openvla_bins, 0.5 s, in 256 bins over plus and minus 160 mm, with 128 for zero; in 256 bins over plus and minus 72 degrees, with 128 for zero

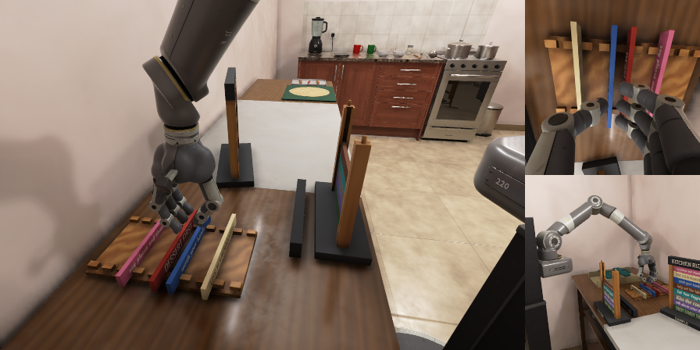R -153 86 569, -6 85 51, -99 -14 10, 12, tips 0 -19 176, 30 17 178, 0 16 178, -30 16 178. Base. Camera 463, 0 -86 -51

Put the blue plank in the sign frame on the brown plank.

128 130 129 128 128 127 20 128 128 128 128 128 128 128 128 128 128 128 128 128 128 128
